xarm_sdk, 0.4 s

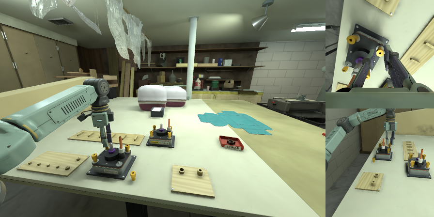R 747 45 93, 0 0 -100, 100 -7 0, 23. Base. Camera 242 -35 378, 89 -36 -28, -37 -93 0
arm.set_servo_cartesian([746.7, 44.9, 92.6, 179.8, 0.0, 85.7])
arm.set_gripper_position(162)
base.move(0.0, 0.0, 0.0)

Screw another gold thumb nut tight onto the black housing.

arm.set_servo_cartesian([746.9, 44.8, 93.0, 180.0, 0.2, 130.0])
arm.set_gripper_position(98)
base.move(0.0, -0.1, 0.0)
